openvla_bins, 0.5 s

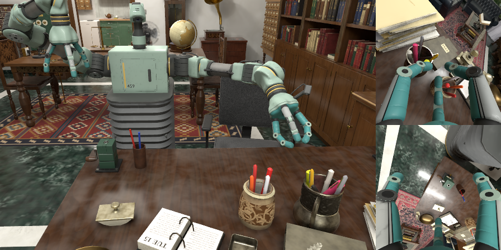R -429 -204 985, 0 91 42, 100 -1 2, 142, tips 0 -82 147, 71 41 147, -71 41 147. L 308 42 769, 19 85 -49, -38 -40 -84, 29, tips 0 23 147, 20 -11 146, -20 -11 146. Camera 607, 0 -91 -42

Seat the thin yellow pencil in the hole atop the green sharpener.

128 128 128 128 128 128 255 128 128 128 128 128 128 128 128 128 137 174 109 132 147 118 54 128 128 128 128 128 128 128 128 128
